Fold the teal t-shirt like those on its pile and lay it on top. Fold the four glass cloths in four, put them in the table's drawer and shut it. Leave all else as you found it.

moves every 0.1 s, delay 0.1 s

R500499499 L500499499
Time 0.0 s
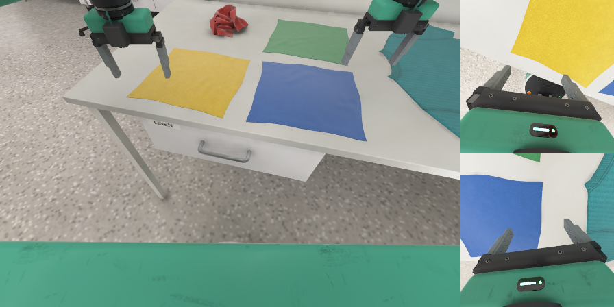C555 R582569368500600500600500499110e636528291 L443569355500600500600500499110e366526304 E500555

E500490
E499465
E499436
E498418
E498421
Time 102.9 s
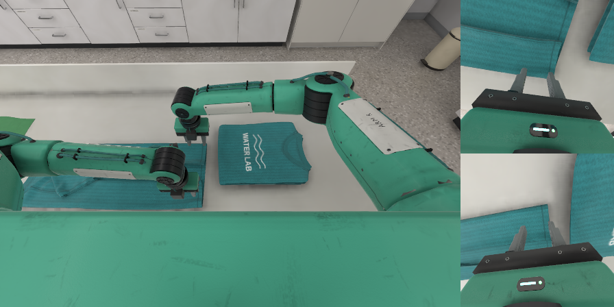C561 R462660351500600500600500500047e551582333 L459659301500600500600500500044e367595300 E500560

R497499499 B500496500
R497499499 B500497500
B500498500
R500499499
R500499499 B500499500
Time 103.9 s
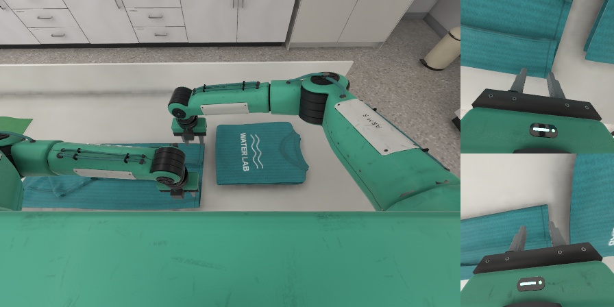C561 R460660351500600500600500500047e549582333 L459659301500600500600500500044e367595300 E500560

R499512499 L502512499
R499515499 L502515500
R498516499 L502517500
R498515498 L502515499
R499511499 L501512499
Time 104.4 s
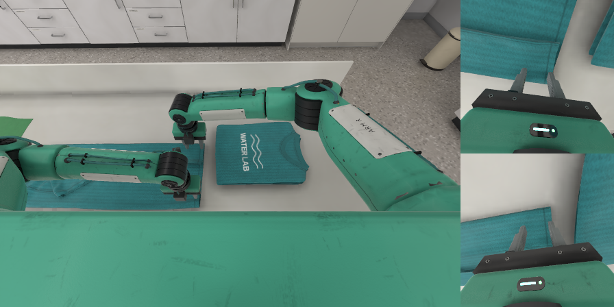C561 R458667351500600500600500500047e547587331 L459666301499600500600501500044e368598298 E500560

R499507499 L501508499
R500503499 L501503499
hold
R501499499500500500497
R501499499500500500496
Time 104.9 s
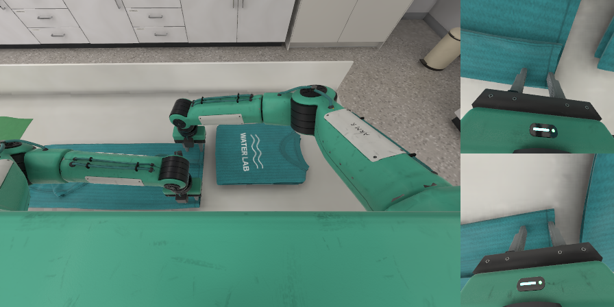C561 R458671351500600500600500500047e546589330 L459670301500600500600500500044e368600298 E500560

hold
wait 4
R501499499500500500503 L502499499
hold
hold
R501499499501500500497
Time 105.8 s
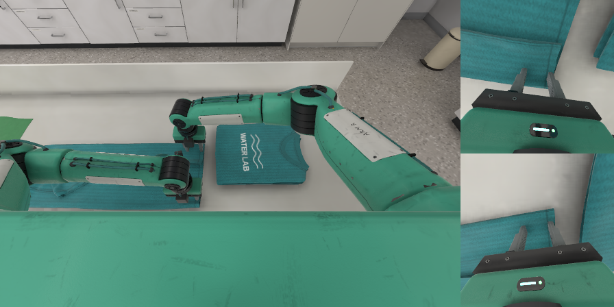C561 R458671351500600500600500500046e545589330 L460670301500600500600500500044e368600298 E500560

hold
R501499499500500500503
hold
hold
hold
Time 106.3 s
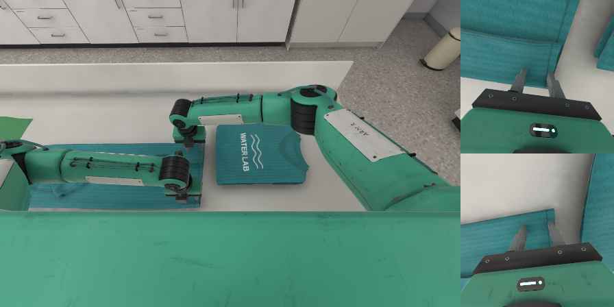C561 R458671351500600500600500500046e545589330 L460670301500600500600500500044e368600298 E500560

R500500499 L501501500
R500501499 L501502500
R501502499 L501502499
R501502499
R501502499 L501501499
L501502499
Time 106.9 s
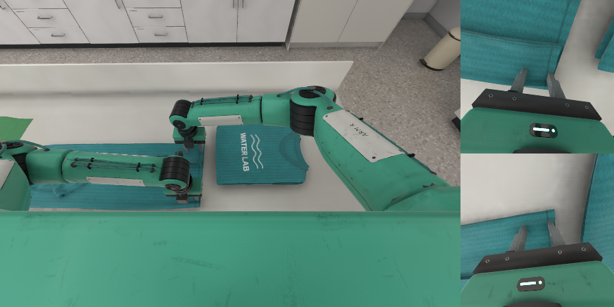C561 R458672351500600500600500500046e545590330 L460671301500600500600500500044e369601298 E500560

R501501499 L501502499
L501502499
R501502499
hold
hold
R501501499500500500494 L501502499500500500496
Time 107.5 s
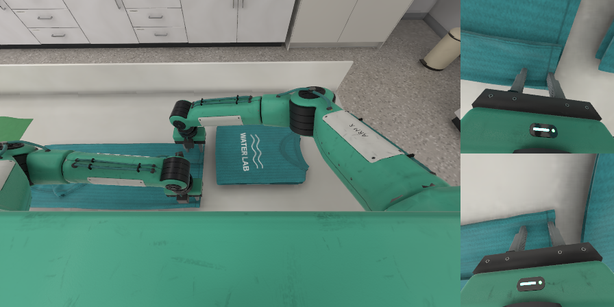C560 R458672351500600500600500500046e545590330 L460672302500600500600500500044e369601298 E500560

hold
R501502499 L500501499
hold
R501502499500500501494 L500502499500499500494
hold
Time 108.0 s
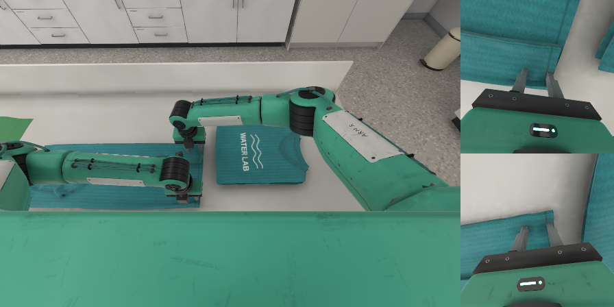C560 R458672351500600500600500500040e545590330 L460672302500600500600500500040e368601297 E500560

R501501499500500500495 L500501499500500501495
hold
R501502500500500500495 L500502499500500500494
hold
R501502499500500500494 L500501498500500501495
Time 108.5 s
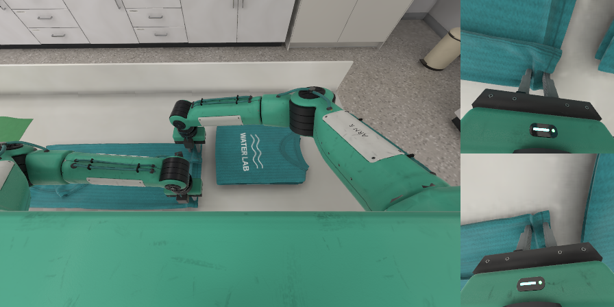C560 R457672351500600500600500500025e545590330 L460672302501600500600499500025e368601297 E500560

hold
R501501499500500500494 L501502499500500500494
hold
R501502499500500501494 L500502499500500501495
hold
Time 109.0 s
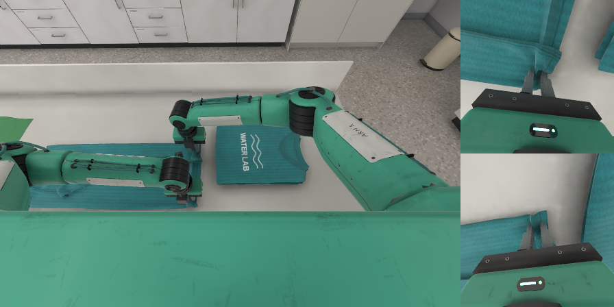C560 R457672351500600500600500500012e545590330 L460672302500600500600500500012e368601297 E500560

R502502499500500500495 L501501499500500500496
hold
R501502500500500500495 L501502499
R501502500500500500495
hold
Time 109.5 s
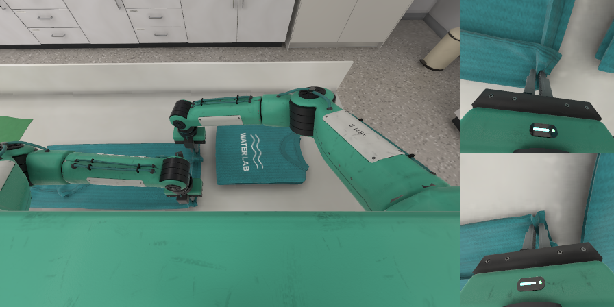C560 R457672351500600500600500500008e545590330 L460672302500600500600500500009e368601297 E500560

hold
hold
hold
R502501499
hold
R501502500
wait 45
R504496500 L503496499
